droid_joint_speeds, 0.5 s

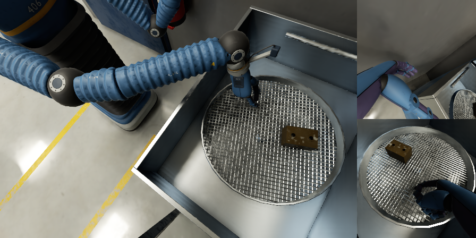R joints 84 -5 -78 45 57 -76 131, 971 232 48, 19 61 -77, 35 -77 -53, 0, tips 35 90 107, 31 115 143, 6 31 67, -9 29 61. L joints 41 11 27 118 10 -106 79, 736 511 227, 72 -50 -48, -30 -85 44, 116, tips 15 27 139, 23 -111 142, 6 -111 142, -11 -111 137. Torso joints 285. Camera 1016 -152 665, -32 18 -93, 80 57 -17

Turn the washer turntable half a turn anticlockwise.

[-0.07, 0.34, 0.07, 0.48, 0.03, -0.22, 0.12, 1.00, 0.000, 0.000, 0.000, -0.001, 0.002, -0.002, 0.000, 0.000, 0.000, 0.000, 0.000, 0.000, 0.00, 0.00, 0.00, 0.00, 0.00, 0.00, 0.00, 0.00, 0.000, 0.000, 0.000, 0.000, 0.000, 0.000, 0.000, 0.000, 0.000, 0.000, 0.000, 0.000, 0.000]
